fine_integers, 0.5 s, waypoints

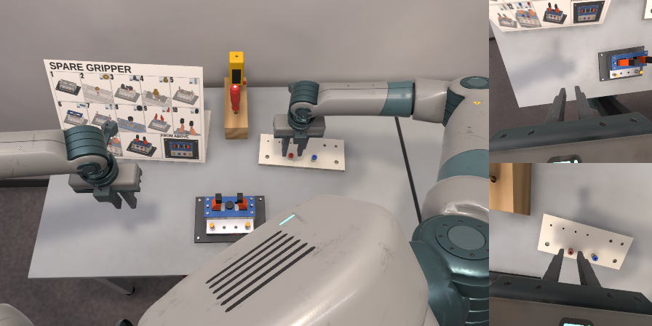R 530 -270 62, 1 0 -100, -28 -96 0, 34. L 455 194 209, 0 0 -100, -29 -96 0, 23. Base. Camera 72 36 1053, 42 -15 -90, -31 -95 1
53046,-27041,6151,-31069,4517,-112,3357,45490,19399,20933,31062,-4588,76,2314,0,0,0

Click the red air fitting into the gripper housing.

52960,-26964,3529,-31052,4639,-92,3357,45496,19405,20925,31061,-4591,91,2314,-8,0,-2
